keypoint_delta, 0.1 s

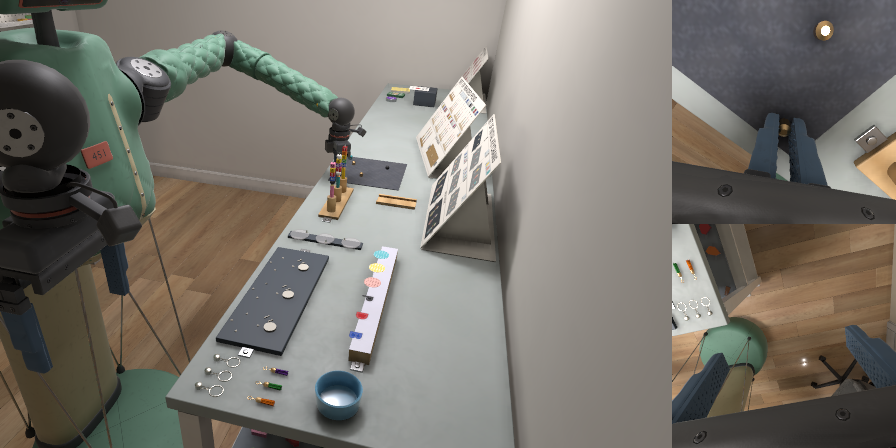R -244 335 387, 0 100 0, -23 0 -97, 110. L 35 646 1531, 0 100 0, 28 0 -96, 12. Base. Camera 1526, 2 48 87, 100 -4 0

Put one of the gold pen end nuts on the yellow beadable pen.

R500500500 L500474496502500504502500494 B500500500
